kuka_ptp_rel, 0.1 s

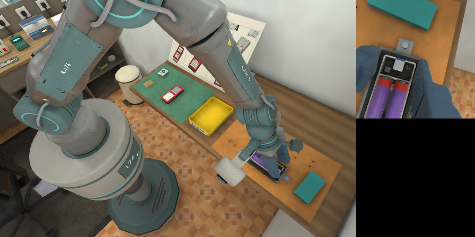R joints -11 44 105 -68 20 -77, 668 38 39, 43 -25 -87, -49 -87 0, 46. Torso joints 246. Base. Camera 485 -205 627, -24 53 -81, 96 25 -11

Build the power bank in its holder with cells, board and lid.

PTP_REL {A1 -0.24, A2 0.48, A3 -1.34, A4 2.07, A5 0.48, A6 -2.00}
GRIP(45.0)
